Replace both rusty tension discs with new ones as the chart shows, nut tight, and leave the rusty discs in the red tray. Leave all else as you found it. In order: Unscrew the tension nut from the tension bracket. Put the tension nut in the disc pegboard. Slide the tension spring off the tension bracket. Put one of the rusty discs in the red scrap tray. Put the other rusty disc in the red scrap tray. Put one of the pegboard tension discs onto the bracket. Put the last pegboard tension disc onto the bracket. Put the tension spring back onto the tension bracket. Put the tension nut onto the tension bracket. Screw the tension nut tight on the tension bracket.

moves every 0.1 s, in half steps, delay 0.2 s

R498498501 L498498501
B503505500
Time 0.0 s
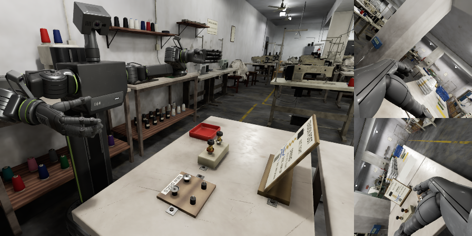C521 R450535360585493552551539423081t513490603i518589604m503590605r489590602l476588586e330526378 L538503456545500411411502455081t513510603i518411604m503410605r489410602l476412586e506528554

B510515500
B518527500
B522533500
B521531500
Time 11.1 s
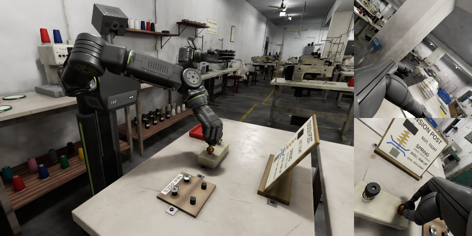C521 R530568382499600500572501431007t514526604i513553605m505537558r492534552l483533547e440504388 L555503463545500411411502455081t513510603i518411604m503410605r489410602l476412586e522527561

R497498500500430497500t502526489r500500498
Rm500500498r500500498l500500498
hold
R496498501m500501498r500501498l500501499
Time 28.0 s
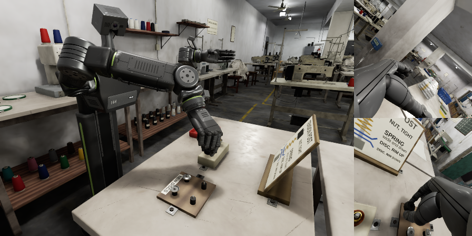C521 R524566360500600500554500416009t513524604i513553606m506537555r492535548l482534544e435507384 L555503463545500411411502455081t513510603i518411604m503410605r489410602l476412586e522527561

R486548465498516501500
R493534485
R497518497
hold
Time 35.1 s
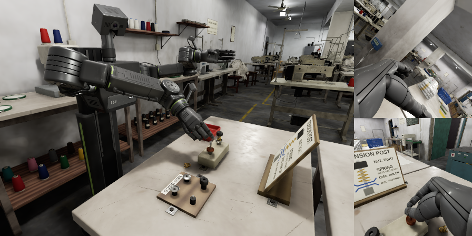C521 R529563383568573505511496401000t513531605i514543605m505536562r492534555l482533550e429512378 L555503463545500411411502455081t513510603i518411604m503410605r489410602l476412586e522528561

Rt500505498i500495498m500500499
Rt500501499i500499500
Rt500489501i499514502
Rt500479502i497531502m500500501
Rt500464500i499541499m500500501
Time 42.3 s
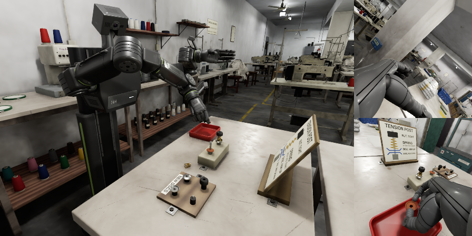C521 R537573434545589498502497400010t514523590i514554592m505536557r492535551l482534545e462505416 L555503464545500411411502455081t513510603i518411604m503410605r489410602l476412586e522527561

hold
R497502500
Rm500500501
hold
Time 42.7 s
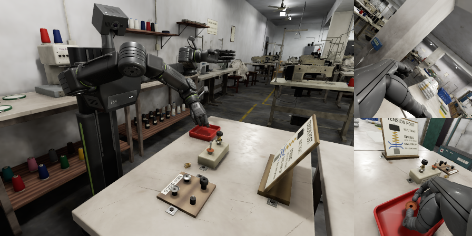C521 R537578436544590498501497400010t514523590i515554592m505536556r492535551l482534545e464508418 L555503463545500411411502455081t513510603i518411604m503410605r489410602l476412586e522527561

hold
R497510500
R496522498
R497532500e507530496
R497534497e509536495
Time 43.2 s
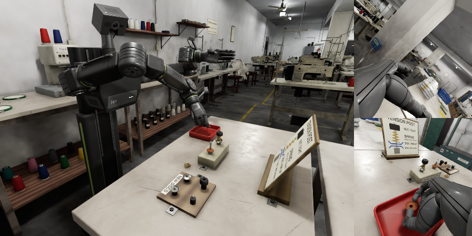C521 R537579437544590498502497400010t514523590i515554592m505536557r492535551l482534545e464509418 L555503464545500411411502455081t513510603i518411604m503410605r489410602l476412586e522527561

R496532498
R496524498
R497514500
hold
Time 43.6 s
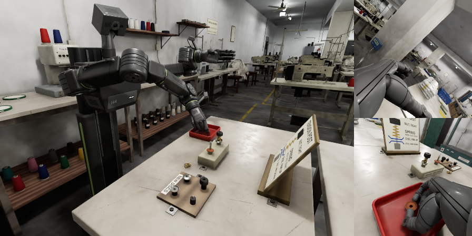C521 R537585436544590498501497400010t514523590i515554592m505536557r492535551l482534545e465513418 L555503463545500411411502455081t513510603i518411604m503410605r489410602l476412586e522527561

hold
hold
Rt500501500i501497498
R497498500500498497500t500501500i500499500
Rt500499500i500501500
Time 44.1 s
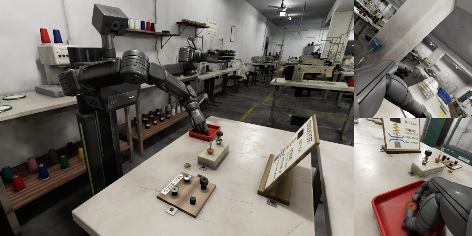C521 R537586436544590498502497400010t514523590i515554592m505536557r492535551l482534545e465515418 L555503464545500411411502455081t513510603i518411604m503410605r489410602l476412586e522527561

R496498498500498497500i500502500
R496498498500500497500t500497500i500503500
R496498498502500496500t499493501i499507500m500500502r500500502l500500501
R493490501t499495500m500500503l500499502
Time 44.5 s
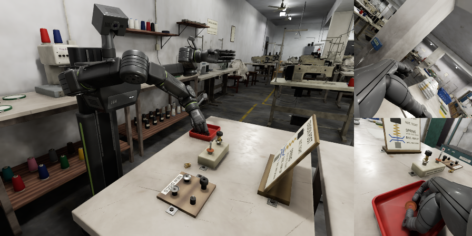C521 R537586436545589499502497400011t514522591i515555592m505536557r492535551l482534545e465514417 L555503463545500411411502455081t513510603i518411604m503410605r489410602l476412586e522527561

R489480499500498497500m500500504
R479464491i500502499r500500502l501499502
R471448475499498496500m500500502l501499502
R463440445499498490500r500500502l500500501e455432460
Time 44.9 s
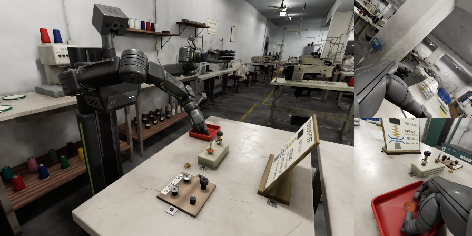C521 R536585436546589499503498400019t514517591i514561592m505536560r492535552l482533547e464513416 L555503463545500411411502455081t513510603i518411604m503410605r489410602l476412586e522527561

R458436415500496487500l500500501e438426443
R458444391500494484500l500500501e425436425
R461452375501494483500r500499501l500500501e416460412
R467466367501494480500e413482406
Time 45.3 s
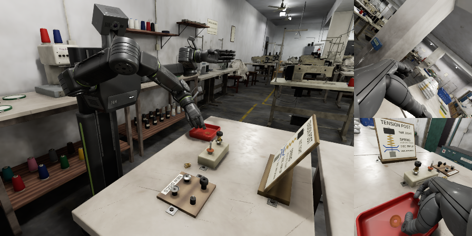C521 R531576429551586500504497400020t513517591i514562591m505536562r492534554l482532549e458504410 L555503464545499411411502455081t513510603i518411604m503410605r489410602l476412586e522528561

R472474363501494480500e411506403
R478486361500494482500e415524407
R486498364498494483500e417548410
R497516381500494484500e436564426
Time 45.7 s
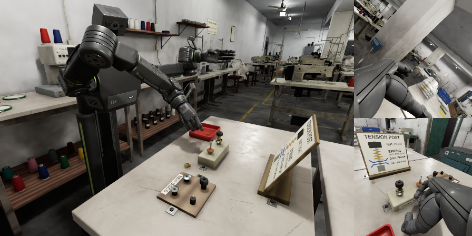C521 R526569407560580503508497400020t513517591i514562591m505536562r492534555l482532550e443499394 L555503463545500411411502455081t513510603i518411604m503410605r489410602l476412586e522527561

R507530404500496487500e459574443
R517538437e488566468
R522540468498500494500e511552488
R522534489499500496500e523536502
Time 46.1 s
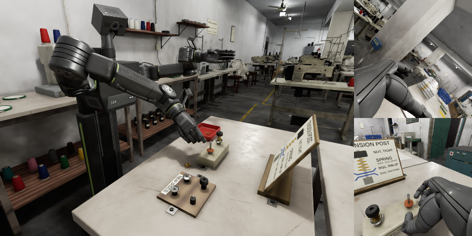C521 R526570387566575505511497401020t513517591i514562591m505536562r492533555l482532550e431508381 L555503463545500411411502455081t513510603i518411604m503410605r489410602l476412586e522528561

R517524498
R510514502
hold
hold
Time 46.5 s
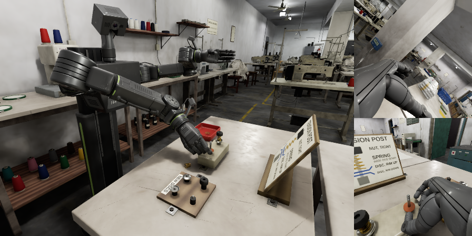C521 R529576382568573505512496401020t513517591i514562591m505536562r492533555l482532550e433515380 L555503463545500411411502455081t513510603i518411604m503410605r489410602l476412586e522527561

R498498501
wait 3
Rt501503500i500497500
Rt501505500i500495500
hold
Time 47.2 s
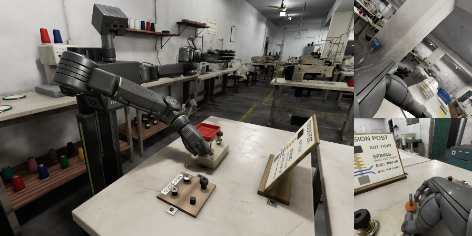C521 R530577383568573505511496401020t513517591i514562591m505536562r492533555l482532550e434515380 L555503463545500411411502455081t513510603i518411604m503410605r489410602l476412586e522527561

Ri500495500
Rt500502500i501495501
hold
Rt500502500i501495500
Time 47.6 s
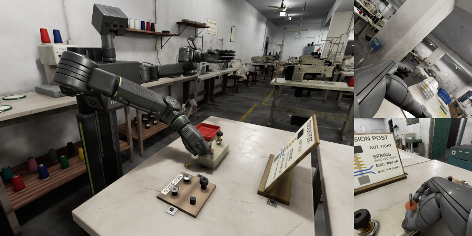C521 R530577383568573505511496401012t514522591i514556591m505536562r492533555l482532550e434515380 L555503463545500411411502455081t513510603i518411604m503410605r489410602l476412586e522527561

Rt500503500i500499500
Rt500499500i500498499
Rt500502499i500496498m500500499r500500499l500501499
Rt500502498m500500497r500500497l501501498
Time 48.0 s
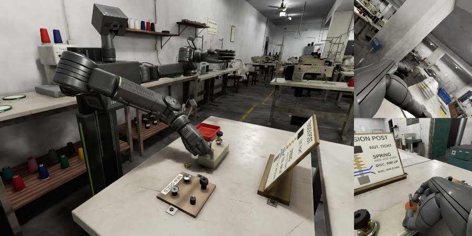C521 R530577383568573505511496401010t514523591i515554593m505536562r492533555l482532550e434515380 L555503463545500411411502455081t513510603i518411604m503410605r489410602l476412586e522527561

Ri501495498
Rt500503499m500500497l501500498
Rm500500497r500500498l500500498
Rr500500498l500500498
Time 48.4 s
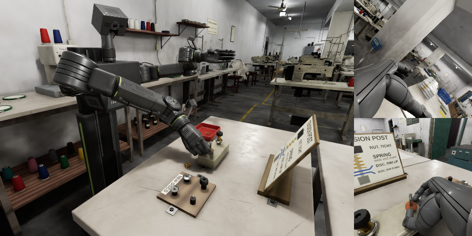C521 R530577383568573505511496401010t514523591i515554592m505536559r492534553l482533548e434515380 L555503463545500411411502455081t513510603i518411604m503410605r489410602l476412586e522527561

Rm500500498
hold
R498496501
R498488501m500501499r500501499l500501499
R498478501
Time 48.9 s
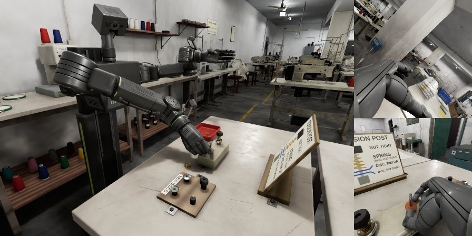C521 R530577383568573505511496401010t514523591i515554592m505536556r492533551l482533546e434515380 L555503463545500411411502455081t513510603i518411604m503410605r489410602l476412586e522527561

R498472501
R498468501
R498468501
R498468501
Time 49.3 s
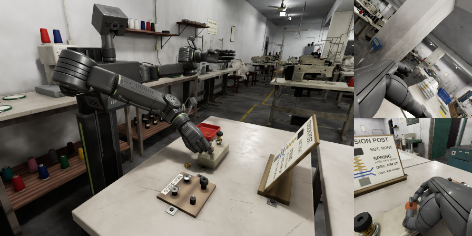C521 R530574383568573505511496401010t514523591i515554592m505537555r492534550l482534545e433514380 L555503463545500411411502455081t513510603i518411604m503410605r489410602l476412586e522527561

R498466501
R498466510
R501466526500498503500
R508468552500496506500
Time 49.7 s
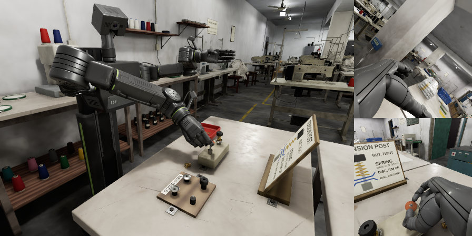C521 R530569383568573505511496401010t514523591i515554592m505537555r492534550l482534545e432511380 L555503463545500411411502455081t513510603i518411604m503410605r489410602l476412586e522527561

R513472579498494507500e534470534
R516482605499490508500
R518490619498490510500
R519498626499488511500
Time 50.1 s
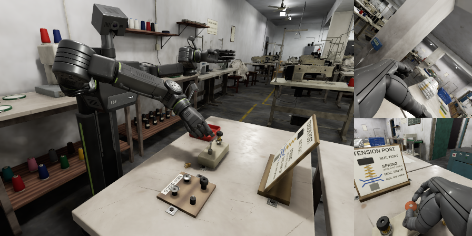C521 R532564390567574506513496401010t514523591i515554592m505537555r492534550l482534545e434507383 L555503463545500411411502455081t513510603i518411604m503410605r489410602l476412586e522527561

R520506628498488513500
R520514628498486513500
R520520628498486513500
R519528623498488513500e564508574
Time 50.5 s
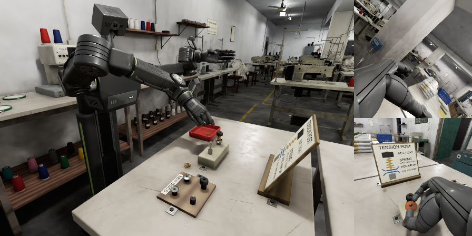C521 R535563410561579509520496402010t514523591i515554592m505537555r492534550l482534545e444505392 L555503463545500411411502455081t513510603i518411604m503410605r489410602l476412586e522527561

R517538618499488511500
R514546599501490510500
R509552574501492507500
R505548546
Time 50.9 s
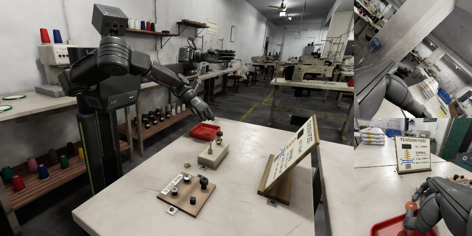C521 R539568431554583512527496404010t514523591i515554592m505537555r492534550l482534545e455506404 L555503463545500411411502455081t513510603i518411604m503410605r489410602l476412586e522527561

R501538523500496503500
R498524510
R497512503
hold
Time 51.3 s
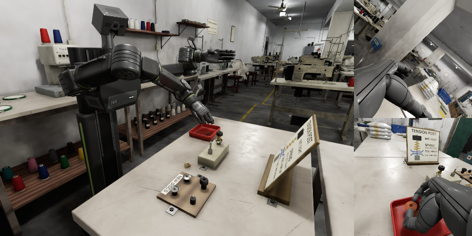C521 R540576442551585514531497405010t514523591i515554592m505537555r492534550l482534545e461511410 L555503463545500411411502455081t513510603i518411604m503410605r489410602l476412586e522527561

hold
hold
hold
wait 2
R497496497
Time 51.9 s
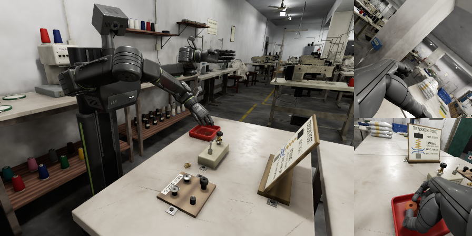C521 R540578442550585514531497405010t514523591i515554592m505537555r492534550l482534545e461511411 L555503463545500411411502455081t513510603i518411604m503410605r489410602l476412586e522527561

hold
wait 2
R497512500
R497524500
R497534500
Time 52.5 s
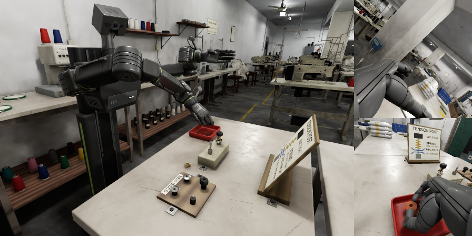C521 R540578442550585514531497405010t514523591i515554592m505537555r492534550l482534545e461511410 L555503463545500411411502455081t513510603i518411604m503410605r489410602l476412586e522527561

R497536500
R497530500
R497524500
hold
